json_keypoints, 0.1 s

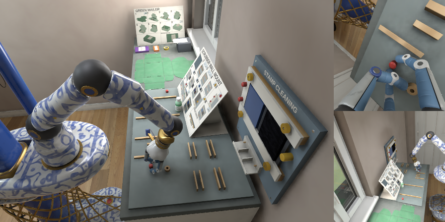R 404 -37 32, -42 0 -91, 91 0 -42, 35, tips 0 28 102, 21 12 147, -21 12 147. Base. Camera 470 -552 801, 3 74 -67, 100 -8 -4
{"arm": {"points": [454.5, -37.1, 140.9, 378.9, -36.9, 43.7, 429.0, -36.8, 20.4], "thumb": [0.0, 27.9, 102.1], "index": [21.3, 11.9, 146.8], "middle": [-21.3, 12.0, 146.6]}, "base": [0.0, 0.0, 0.000]}

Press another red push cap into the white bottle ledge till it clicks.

{"arm": {"points": [454.5, -37.0, 140.5, 382.0, -36.8, 41.9, 425.8, -36.7, 21.5], "thumb": [0.0, 27.9, 101.3], "index": [16.3, 9.9, 147.8], "middle": [-16.3, 10.0, 147.6]}, "base": [0.0, 0.1, 0.000]}
